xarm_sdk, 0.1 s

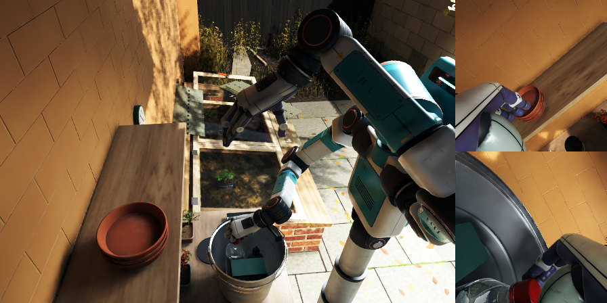R 449 -77 242, 25 -29 -92, 95 25 18, 27, tips 15 21 121, 21 63 123, 4 64 123, -12 57 120, -28 59 108. L 438 109 854, 0 0 -100, -100 0 0, 93, tips 15 10 122, 21 -103 119, 4 -105 123, -13 -106 119, -28 -102 98. Camera 533 610 1205, -6 -78 -62, -100 9 0
right.set_servo_cartesian([449.5, -77.5, 241.5, 169.2, 19.7, 101.3])
right.set_gripper_position(249)
right.move_thumb(15.4, 21.1, 121.4)
right.move_index(21.0, 62.9, 122.8)
right.move_middle(4.2, 63.6, 123.3)
right.move_ring(-12.4, 57.1, 119.9)
right.move_little(-27.9, 58.9, 107.8)
left.set_servo_cartesian([437.7, 108.7, 853.6, 180.0, 0.0, -90.1])
left.set_gripper_position(850)
left.move_thumb(15.0, 9.8, 122.0)
left.move_index(21.3, -103.4, 119.1)
left.move_middle(4.0, -104.9, 122.9)
left.move_ring(-12.5, -105.6, 119.4)
left.move_little(-28.4, -101.5, 98.4)

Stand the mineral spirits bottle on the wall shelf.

right.set_servo_cartesian([448.4, -76.8, 247.1, 169.2, 19.7, 101.3])
right.set_gripper_position(115)
right.move_thumb(17.4, 46.5, 113.9)
right.move_index(20.2, 47.5, 118.7)
right.move_middle(4.7, 53.2, 119.4)
right.move_ring(-12.4, 55.9, 119.8)
right.move_little(-27.8, 58.1, 107.9)
left.set_servo_cartesian([437.9, 108.7, 853.6, 180.0, 0.0, -90.1])
left.move_thumb(15.0, 6.3, 122.0)
left.move_index(21.3, -100.9, 120.0)
left.move_middle(4.0, -101.4, 122.9)
left.move_ring(-12.6, -102.1, 119.4)
left.move_little(-28.4, -99.5, 99.9)
